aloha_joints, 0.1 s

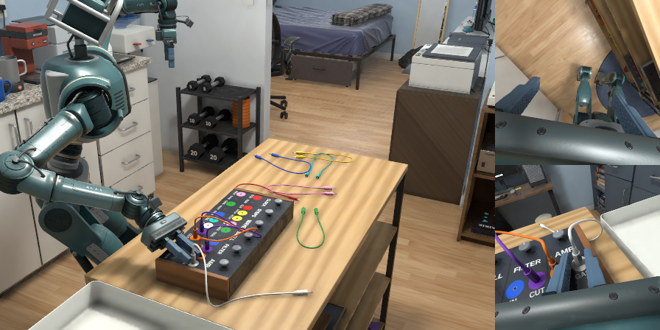R joints 106 133 -134 122 -16 -47 97, 259 -645 879, 57 -73 -37, -79 -62 0, 22. L joints -20 126 52 115 -48 96 -130, 331 252 1152, 0 0 -100, 0 -100 0, 110. Torso joints 360. Base. Camera 109 -1764 1621, 23 88 -41, 97 -25 1
[-0.352, 2.202, 0.903, 2.012, -0.840, 1.679, -2.264, 1.00, 1.856, 2.322, -2.338, 2.127, -0.286, -0.813, 1.700, 0.20, 0.360, 0.000, 0.000, 0.000]

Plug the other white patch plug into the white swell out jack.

[-0.353, 2.199, 0.902, 2.016, -0.843, 1.677, -2.264, 1.00, 1.799, 2.346, -2.287, 2.189, -0.266, -0.830, 1.692, 0.20, 0.361, 0.000, 0.000, 0.000]
